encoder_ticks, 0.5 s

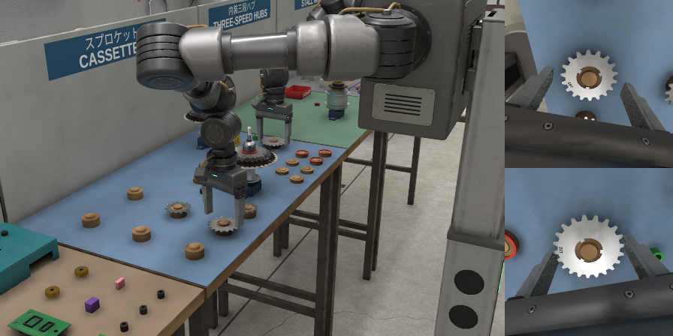R joints 89 34 -122 81 -57 4 50, 560 -335 31, 0 0 -100, 100 -3 0, 86. L joints 91 32 -123 118 -60 -14 68, 416 235 46, 0 0 -100, 97 -25 0, 89. Torso joints 827. Base. Camera -190 1253 648, 43 -82 -38, -89 -46 0
3061,2438,654,2973,1397,2093,2618,86,3078,2409,650,3390,1361,1887,2819,89,827,0,0,2048

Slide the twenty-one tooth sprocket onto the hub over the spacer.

3091,2443,669,3019,1365,2091,2650,73,3078,2410,650,3391,1361,1885,2819,89,827,0,0,2048
